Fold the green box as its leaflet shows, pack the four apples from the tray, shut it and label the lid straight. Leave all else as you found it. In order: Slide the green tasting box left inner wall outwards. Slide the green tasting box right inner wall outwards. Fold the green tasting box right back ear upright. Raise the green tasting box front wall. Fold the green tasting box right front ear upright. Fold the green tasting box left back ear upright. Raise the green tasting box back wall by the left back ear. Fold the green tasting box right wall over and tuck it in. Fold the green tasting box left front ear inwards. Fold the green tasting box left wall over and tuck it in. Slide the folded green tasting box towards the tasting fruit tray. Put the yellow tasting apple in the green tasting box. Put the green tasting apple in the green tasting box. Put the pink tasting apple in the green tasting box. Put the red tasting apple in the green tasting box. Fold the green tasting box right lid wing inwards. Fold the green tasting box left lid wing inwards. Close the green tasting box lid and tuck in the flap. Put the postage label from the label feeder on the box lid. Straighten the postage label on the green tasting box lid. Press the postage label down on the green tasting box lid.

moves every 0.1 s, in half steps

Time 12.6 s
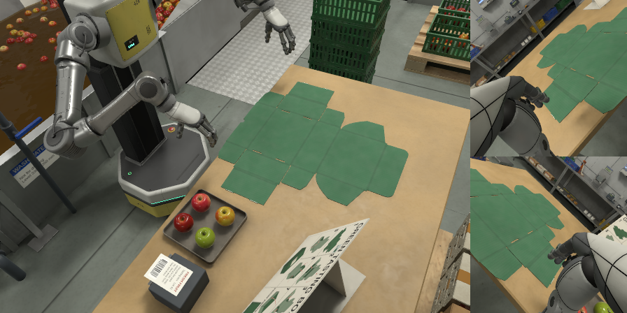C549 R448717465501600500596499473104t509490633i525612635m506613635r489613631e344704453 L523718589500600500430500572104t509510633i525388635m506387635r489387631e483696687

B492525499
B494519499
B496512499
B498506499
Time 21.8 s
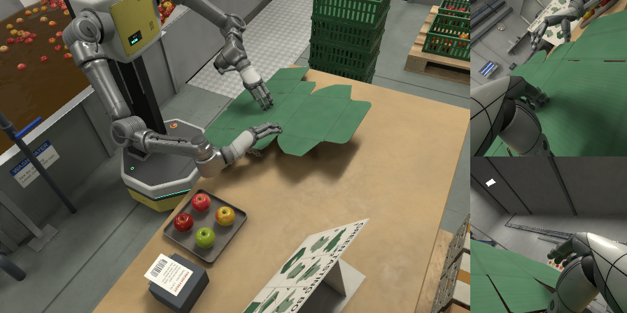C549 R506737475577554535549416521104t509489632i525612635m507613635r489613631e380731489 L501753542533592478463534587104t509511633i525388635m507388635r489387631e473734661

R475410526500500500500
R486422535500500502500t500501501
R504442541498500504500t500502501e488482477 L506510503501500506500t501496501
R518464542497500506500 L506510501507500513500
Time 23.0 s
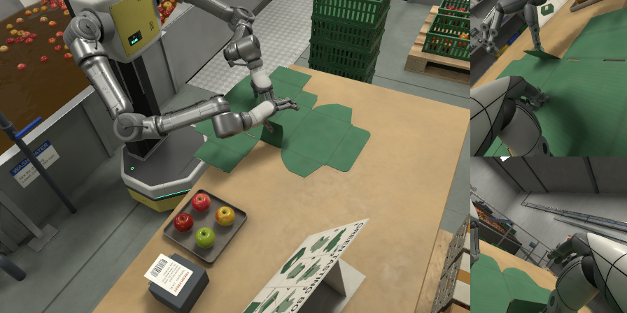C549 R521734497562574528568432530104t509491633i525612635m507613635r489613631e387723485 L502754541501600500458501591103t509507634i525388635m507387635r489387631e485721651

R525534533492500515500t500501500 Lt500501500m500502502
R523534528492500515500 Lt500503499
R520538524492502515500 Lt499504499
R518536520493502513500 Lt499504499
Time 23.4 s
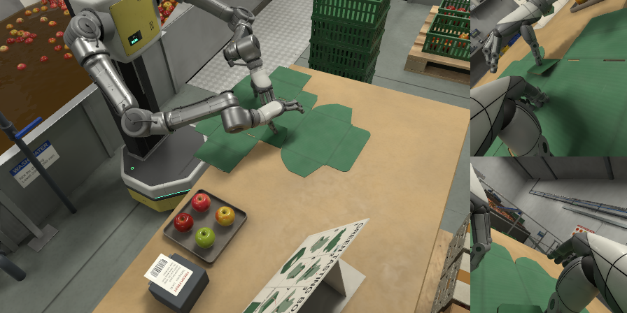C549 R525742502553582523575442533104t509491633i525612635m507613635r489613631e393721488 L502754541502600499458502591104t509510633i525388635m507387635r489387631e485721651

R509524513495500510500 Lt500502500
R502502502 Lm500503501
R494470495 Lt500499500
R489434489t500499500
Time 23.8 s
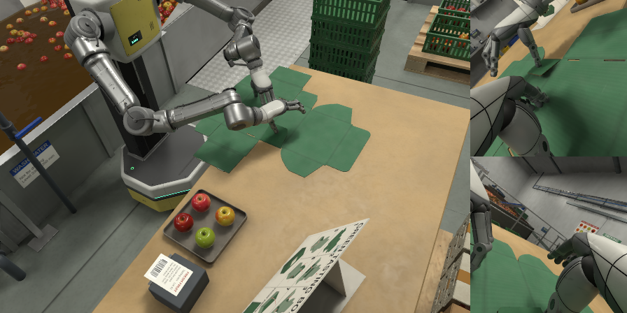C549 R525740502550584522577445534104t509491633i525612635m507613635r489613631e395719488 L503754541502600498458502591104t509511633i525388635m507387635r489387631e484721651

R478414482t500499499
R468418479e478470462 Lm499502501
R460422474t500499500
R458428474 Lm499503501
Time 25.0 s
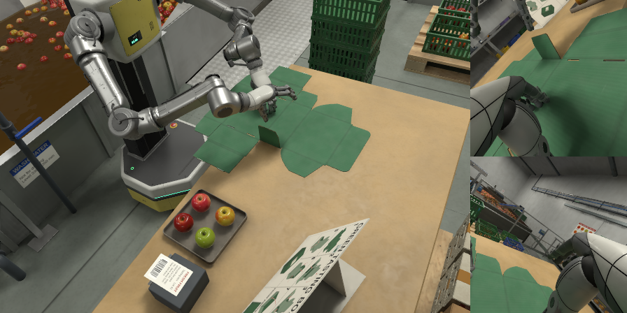C549 R516719496551583523576444534104t509490633i525612635m507613635r489613631e388712478 L502754541502600499458502591104t509510633i525389635m506387635r489387631e485721651

R461494504502482482500 L500486502504502504500t501492501i500506500r500505500
R443492506503476474500 L502480496504512502500i500506500r500505500
R434492514501476470500 L505482488502526500500t500497500m500505500r500505500
R429500523501480470500 L507490487500536500500t500493501i500505501m500503500r500504500
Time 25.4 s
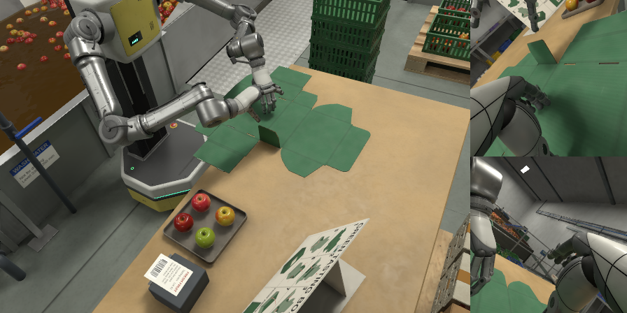C549 R505718498561573531558432544104t509490633i525612635m507613635r489613631e378717476 L503751539500600500470500595090t510502634i525396635m506394635r489394631e487717650

R428510537501486468500 L509492487500538500500t500480501i499512501m500507500
R425518549503492466500 L509494489500538500500t500501500i500499500m500502500
R422526559504496464500 L507494487500536500500t499507499
R419532564504498462500 L507494487500536502500
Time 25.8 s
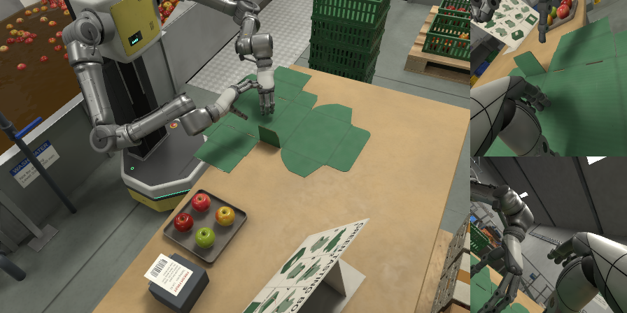C549 R490721508576555535538419545104t509490633i525612635m507613635r489613631e362732482 L505750536500600500497500600086t510499634i525397636m506397635r489395631e491710648

R419532566504498460500 L508494485500538502500
R419534568504500460500 L510494485500538500500
R419534568504500462500 L508494485500536500500
R419534566504500462500 L507494487500536500500
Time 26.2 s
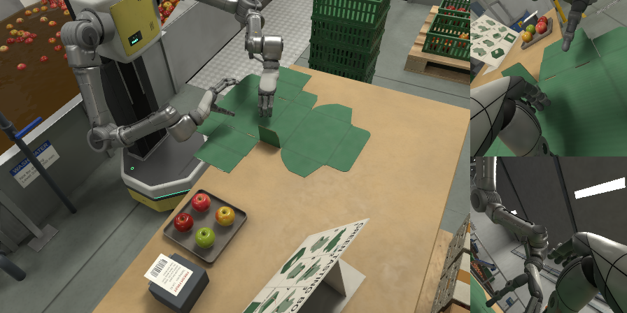C549 R474728522588532536514411544104t509490633i525612635m507613635r489613631e346751503 L507750533500600501524500597088t510501634i525396635m506397635r489395631e493704642

R419532566504500460500e449558628 L507494487500536500500
R421532567504500460500 L507494487500536500500
R421532567504498462500e458534618 L507498487500536500500
R421534567504498462500e457522592 L505510490500528500500
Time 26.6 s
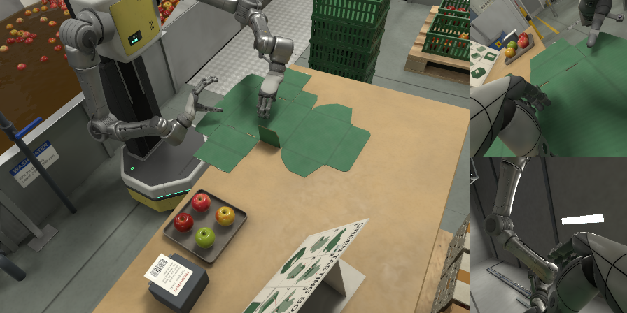C549 R458733535593506535490410541104t509490633i525612635m507613635r489613631e335761529 L509749530500600500548500588088t510501634i525396635m506397635r489395631e494700633

R423534567504500460500e460512582 L503526494
R423534567504500460500 L500534500
R423532567504498462500 L500528502
R432542560501498466500 L500518504500500498500
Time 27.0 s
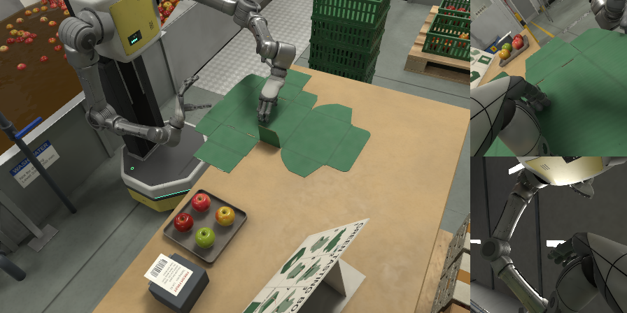C549 R441739548592479534466415540104t509490633i525612635m507613635r489613631e327763548 L509754529500600499551501586089t510501634i525396635m507397634r489395631e492701630

R447556547501498472500
R480560522502498480500 L500516502502500500500
R517556494e542506484 Lm500499502
R541538476e550506465 Lm500499502
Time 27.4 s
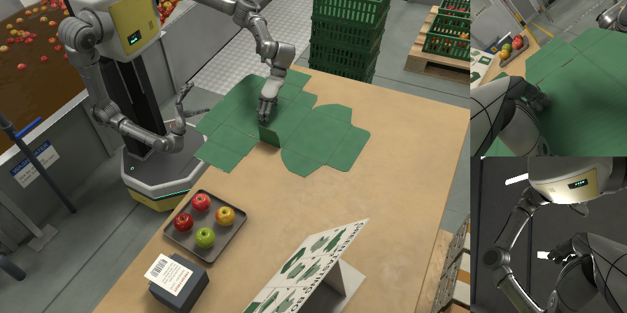C549 R439750551588468534456419539104t509490633i525612635m507613635r489613631e330764554 L509754529500600499551501586089t510502634i525396635m507397634r489395631e492701630

R545514470e546504464
R534498477
hold
Lm499498502
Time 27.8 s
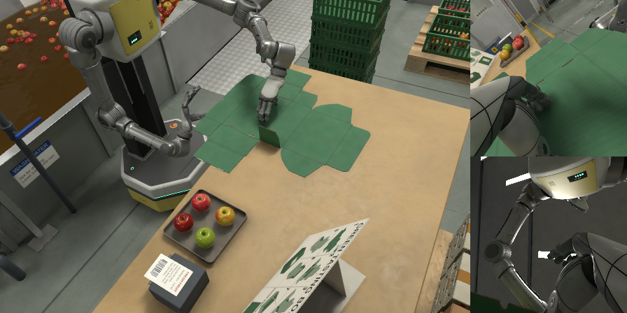C549 R445751547588468535456419539104t509490633i525612635m507613635r489613631e337764549 L509754529500600499551501586089t510502634i525396635m507397635r489395631e492701630

hold
L500518504
Lm499497502
hold
R502502500
hold
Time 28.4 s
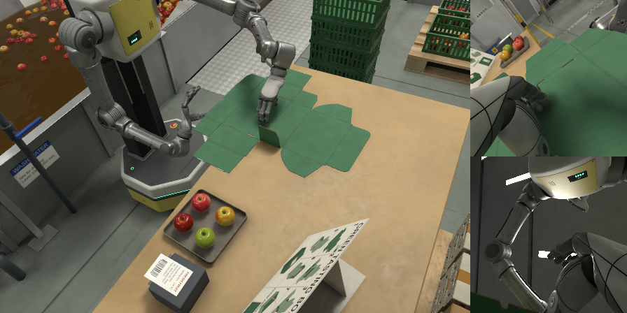C549 R445751547588469535456419539104t509490633i525612635m507613635r489613631e337764549 L509754529500600498551502586089t510502634i525396635m507397635r489395631e492702630

Lm499496502
hold
Lt500499499
R502492500500500502500 Lm499496501
R506470499495498512500
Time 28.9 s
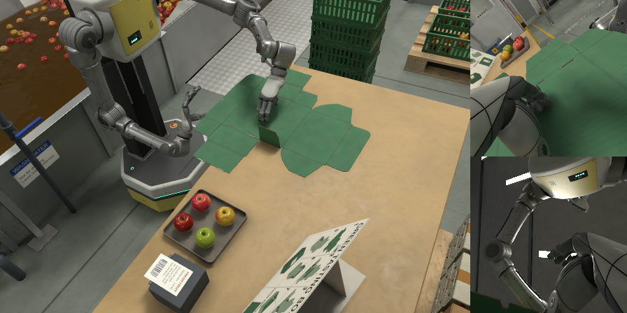C549 R445751547589469535456419539104t509490633i525612635m507613635r489613631e337764549 L509754529500600498551502586089t510502633i525396635m507397636r489395631e492702630

R510450499492498521500 Lm499496501
R516442498489496529500e464494456 Lt500499501m499496501
R521442494487496533500e465490424
R527446493483496532500e479484407
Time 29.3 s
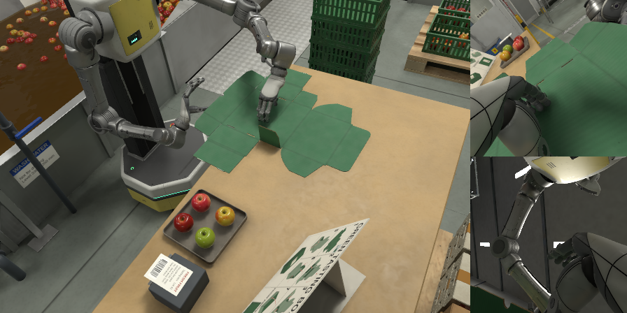C549 R449741547592490539472415544104t508488632i525612635m507613635r489613631e330763540 L509753529500600498551502586089t510501633i525396635m506396635r489395631e492702630

R533450491483496532500t500503501
R539456488483496532500
R546460484483498532500t501504501
R552466481485500533500
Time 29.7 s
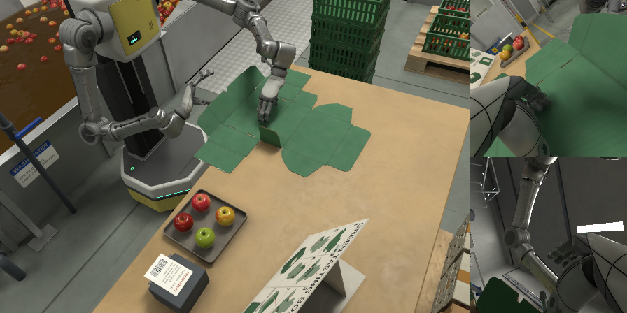C549 R456733545589518541493416554104t509489633i525612635m507613635r489613631e330757518 L509754529500600498551502586089t510501634i525396635m506396635r489395631e492702630

R556472479487502533500
R560480478489502533500t500503501
R563488476489504533500 Lm500495501
R565498474487504533500
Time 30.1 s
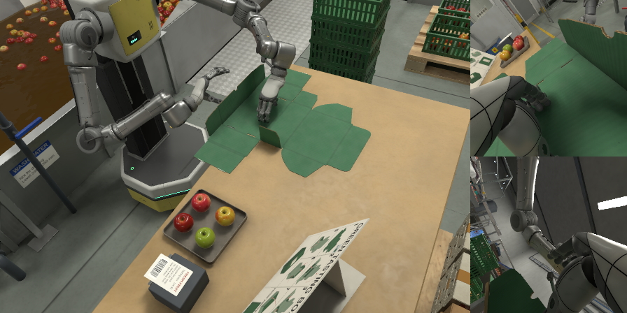C549 R468730540582544537514422561104t509491633i525612635m507613635r489613631e341745495 L509754529500600498551502586089t510501634i525396635m506396635r489395631e492702630

R563506474487502533500 Lm501495501
R559516474489498531500
R555528475493496531500
R551540477495494532500t500499499
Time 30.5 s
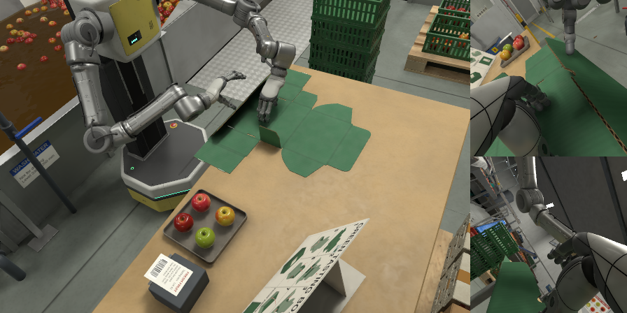C549 R480734535569564533532432566103t509493634i525612635m507613635r489613631e355736485 L509754529500600498551502586089t510501634i525396635m506396635r489395631e492702630

R542542482495492530500t500498499
R525532488496494518500t500497499 Lt500501500
R508520501t499493498
R479492512 Lt500499500m502497501
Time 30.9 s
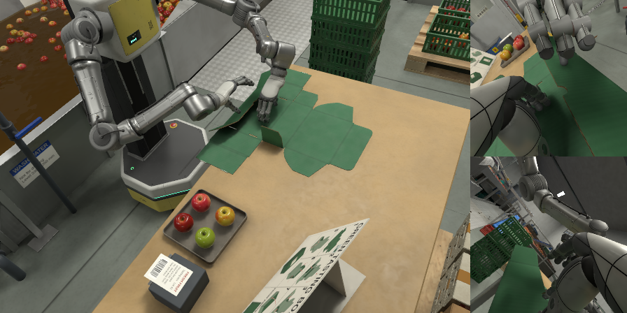C549 R484738532558575532540440569099t510497634i525612635m507613635r489613631e363730481 L509754529500600498551502586090t510502634i525396635m505395635r489395631e492702630

R448472521t499490497 Lm503497501
R422470520
R410482513502498498500t500497499 Lm502498502
R413498505504500500500t500502501 Lt500499501
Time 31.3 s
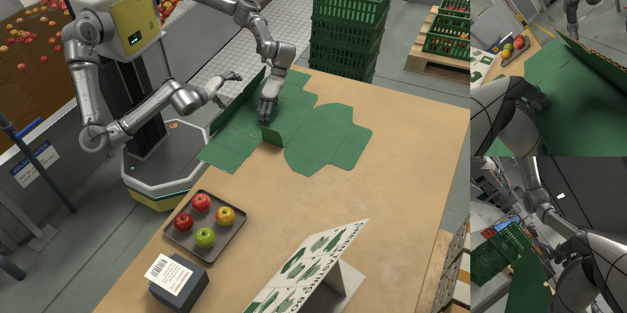C549 R470733535558575533539439569104t509489632i525612635m507613635r489613631e351730479 L510754529500600498550502586090t510502633i525396635m506395635r489395631e492702631

R422508496506504505500 Lm502499502
R444510480509510511500t500501501
R463510468513516515500 Lt500498500
R478508460514520519500t500499500
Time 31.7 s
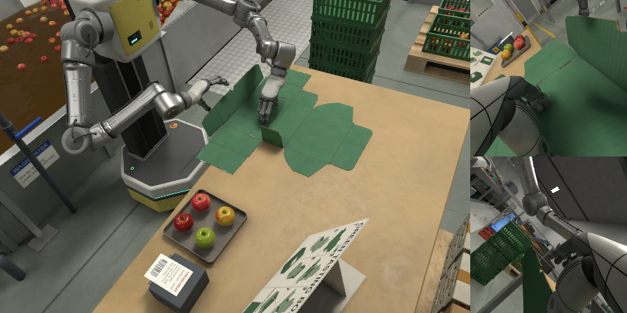C549 R458734531556576533548438562104t509490633i525612635m507613635r489613631e337730479 L509754529500600498550502586090t510502634i525396635m506395636r489395631e492702631

R484508456514522521500
R487506452514524521500 Lm502499501
R488506457512522519500
R492504475507512511500 Lt500497500
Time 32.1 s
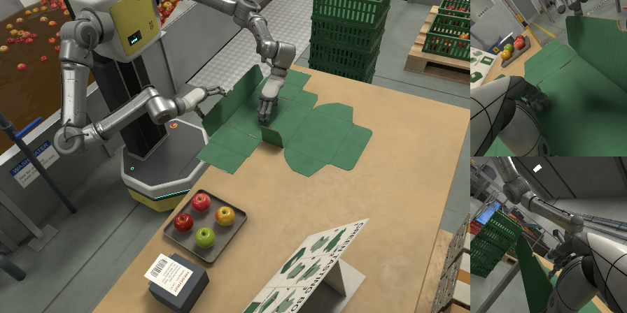C549 R455736521549581532566441547104t509490633i525612635m507613635r489613631e331730479 L509754529500600498550502586090t510503634i525396635m506395635r489395631e492702631

R497502492
R500500500 Lm502500501
hold
Lt501496501
hold
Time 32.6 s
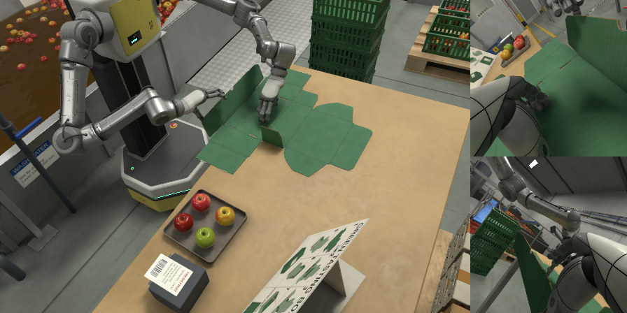C549 R454736520548581532568442545104t509490633i525612635m507613635r489613631e330729479 L509754529500600498550502586091t510503634i525396635m506395635r489395631e492702631

hold
R502498504
Lt501495501m502501502
hold
R500500500
hold
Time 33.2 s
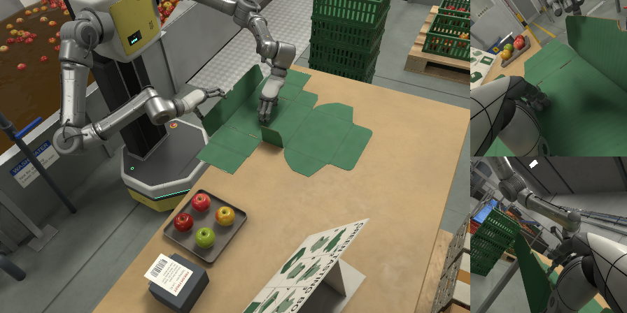C549 R454736521548581532567442545104t509490633i525612635m507613635r489613631e330730479 L509754529500600498550502586090t510502634i525396635m507395635r489395631e492702631

R509508491500498500500 Lm501502501
R522518476500496500500 Lt501495501
R535512467502494500500
R546494466502496498500 Lt501494501
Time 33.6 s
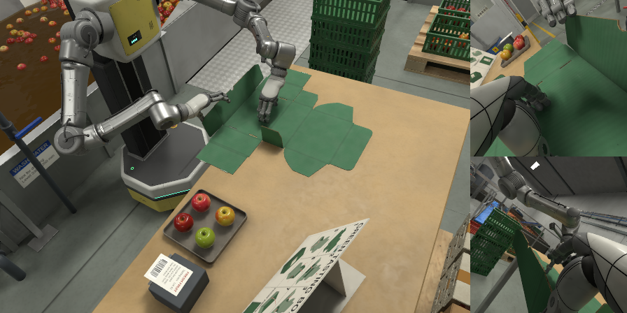C549 R458739516548581534566441547104t509490633i525612635m507613635r489613631e334727477 L509754529500600498551502586090t510503634i525396635m506396635r489395631e492702631

R553482473502498496500
R558482484500496496500 Lm502502502
R560484498500492498500
R561488512500490498500
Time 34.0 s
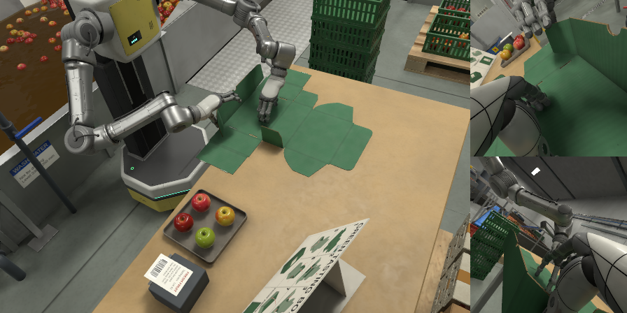C549 R470735513548580537563439548104t509488633i525612635m507613635r489613631e346726475 L509754529500600498551502586090t510502634i525396635m506396635r489395631e492702631

R557492530502486500500
R548496541502482502500t500503501 Lt501493501m502503502
R535498552503480506500 Lt501493500
R522500558505478509500
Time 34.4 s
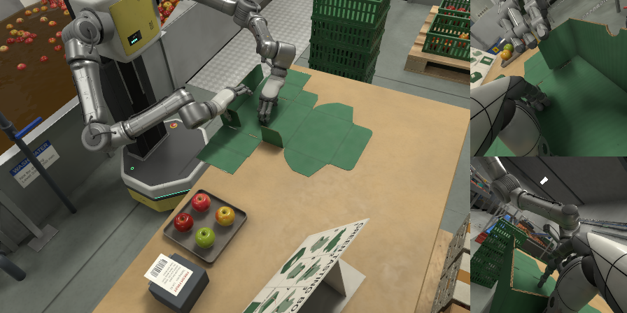C549 R480735521541580544558440554104t509488632i525612635m507613635r489613631e361725476 L509754529500600498551502586090t510502634i525396635m507396635r489395631e492702631

R508504563507478509500
R498508562507478509500t500504501 Lm501503501
R486516559507478507500 L495518506t501495501
R478520556508480505500
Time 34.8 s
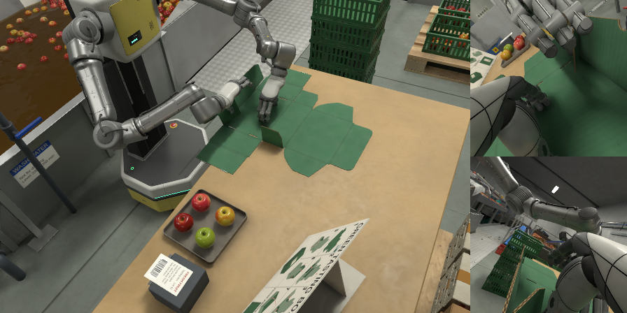C549 R480736534528579554552440561104t509491633i525612635m507613635r489613631e369726479 L509754529500600498551502586088t510501633i525396635m507396635r489395631e492702631

R478518540506486505500
R488506519
R502476500 Lt501496501
R511434489498502498500t500501500 Lm502504501
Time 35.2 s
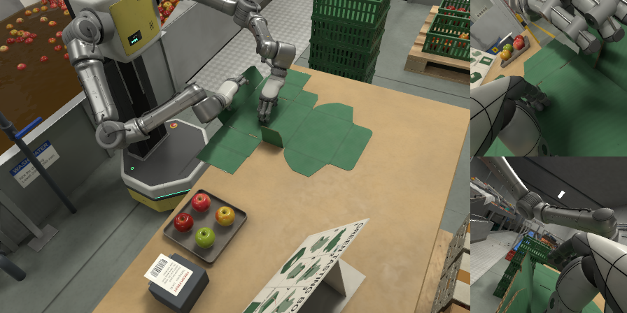C549 R477737539523579557550440562104t509491633i525612635m507613635r489613631e370727480 L509754529500600498551502586088t510501634i525396635m506396635r489395631e492702631

R507408487493506493500
R493404493485510486500t500499500
R469426509485514486500t500498500
R445456531489518491500 Lt500497501
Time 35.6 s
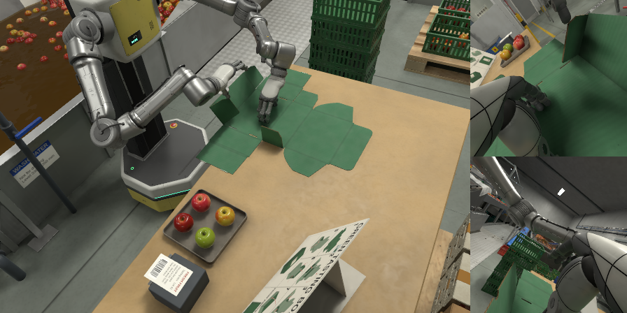C549 R476719537533581548550442564104t509490633i525612635m507613635r489613631e368719474 L509754529500600498551501586088t510501634i525396635m507396635r489395631e492701630

R429488547496518496500
R422506555500516498500 Lm501504502
R437530548500514500500
R461554532500512500500
